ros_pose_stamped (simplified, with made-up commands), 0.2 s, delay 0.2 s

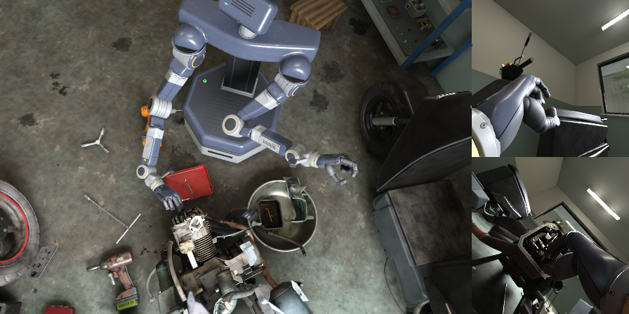R 641 -98 289, 69 57 -44, 5 57 82, 16, tips 15 32 125, 24 62 126, 6 63 125, -10 40 66, -21 39 60. L 453 483 677, 66 75 4, 41 -31 -86, 12, tips 18 -28 106, 17 -66 108, 6 -43 74, -10 -40 66, -22 -39 60. Base. Camera 881 62 1641, -38 1 -92, -24 97 11
right_pose: {position: {x: 0.6415, y: -0.0985, z: 0.2890}, orientation: {x: 0.193, y: 0.825, z: 0.423, w: 0.321}}
right_gripper: {position: 0.0156}
right_thumb: {thumb_x: 0.0153, thumb_y: 0.0317, thumb_z: 0.1247}
right_index: {index_x: 0.0240, index_y: 0.0619, index_z: 0.1258}
right_middle: {middle_x: 0.0059, middle_y: 0.0627, middle_z: 0.1254}
right_ring: {ring_x: -0.0102, ring_y: 0.0400, ring_z: 0.0658}
right_little: {little_x: -0.0212, little_y: 0.0390, little_z: 0.0597}
left_pose: {position: {x: 0.4530, y: 0.4834, z: 0.6772}, orientation: {x: -0.691, y: 0.063, z: -0.424, w: 0.582}}
left_gripper: {position: 0.0122}
left_thumb: {thumb_x: 0.0179, thumb_y: -0.0275, thumb_z: 0.1061}
left_index: {index_x: 0.0175, index_y: -0.0665, index_z: 0.1076}
left_middle: {middle_x: 0.0064, middle_y: -0.0430, middle_z: 0.0736}
left_ring: {ring_x: -0.0100, ring_y: -0.0402, ring_z: 0.0658}
left_little: {little_x: -0.0215, little_y: -0.0389, little_z: 0.0596}
base: {forward: 0.0000, left: 0.0000, turn_left: 0.000}

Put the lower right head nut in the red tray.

right_pose: {position: {x: 0.6399, y: -0.0979, z: 0.2891}, orientation: {x: 0.509, y: 0.675, z: 0.519, w: 0.124}}
right_gripper: {position: 0.0154}
right_thumb: {thumb_x: 0.0154, thumb_y: 0.0314, thumb_z: 0.1247}
right_index: {index_x: 0.0240, index_y: 0.0618, index_z: 0.1258}
right_ring: {ring_x: -0.0103, ring_y: 0.0401, ring_z: 0.0653}
right_little: {little_x: -0.0215, little_y: 0.0390, little_z: 0.0590}
left_pose: {position: {x: 0.4533, y: 0.4835, z: 0.6769}, orientation: {x: -0.691, y: 0.063, z: -0.424, w: 0.582}}
left_gripper: {position: 0.0128}
left_thumb: {thumb_x: 0.0178, thumb_y: -0.0275, thumb_z: 0.1060}
left_index: {index_x: 0.0174, index_y: -0.0666, index_z: 0.1076}
left_middle: {middle_x: 0.0064, middle_y: -0.0439, middle_z: 0.0730}
left_ring: {ring_x: -0.0100, ring_y: -0.0401, ring_z: 0.0658}
left_little: {little_x: -0.0216, little_y: -0.0390, little_z: 0.0600}
